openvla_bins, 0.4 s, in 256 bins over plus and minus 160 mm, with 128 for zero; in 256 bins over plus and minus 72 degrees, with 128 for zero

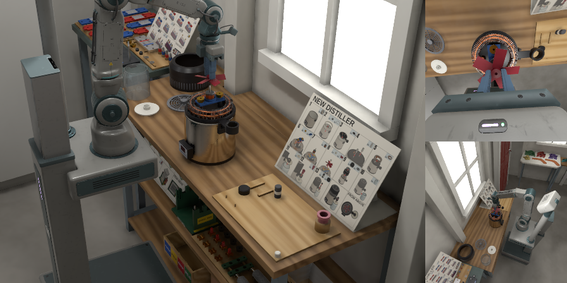R -9 -235 2259, 0 85 53, 48 47 -74, 23. Base. Camera 1363, 0 -84 -55

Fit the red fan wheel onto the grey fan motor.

128 132 131 129 127 127 23 128 128 128
